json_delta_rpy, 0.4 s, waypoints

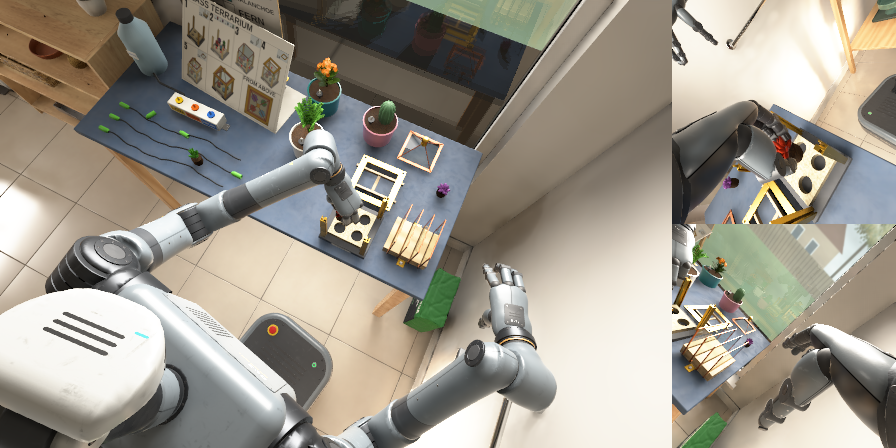R 512 -330 1160, 31 6 -95, 85 43 30, 96, tips 17 -13 122, 29 106 123, 6 107 125, -18 107 121. L 518 61 1019, 9 5 -99, 21 97 7, 25, tips 17 -25 123, 25 -67 125, 6 -67 125, -13 -42 57. Base. Camera 209 -131 1924, 28 19 -94, 62 -79 3

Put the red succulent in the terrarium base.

{"right": {"position": {"x": 0.0, "y": 0.1, "z": 0.0}, "thumb": {"thumb_x": -0.1, "thumb_y": 0.1, "thumb_z": 0.0}, "index": {"index_x": 0.0, "index_y": -0.1, "index_z": 0.0}, "middle": {"middle_x": 0.0, "middle_y": -0.1, "middle_z": 0.0}, "ring": {"ring_x": 0.0, "ring_y": -0.1, "ring_z": 0.0}}, "left": {"position": {"x": 0.6, "y": 2.9, "z": -62.6}, "rotation": {"roll": 0.4, "pitch": 0.3, "yaw": 0.0}, "grip": 0.11, "thumb": {"thumb_x": 1.3, "thumb_y": -14.7, "thumb_z": -3.6}, "index": {"index_x": -1.0, "index_y": 8.5, "index_z": -2.1}, "middle": {"middle_x": 0.0, "middle_y": 7.0, "middle_z": -2.5}, "ring": {"ring_x": 0.1, "ring_y": 0.0, "ring_z": -0.1}}}
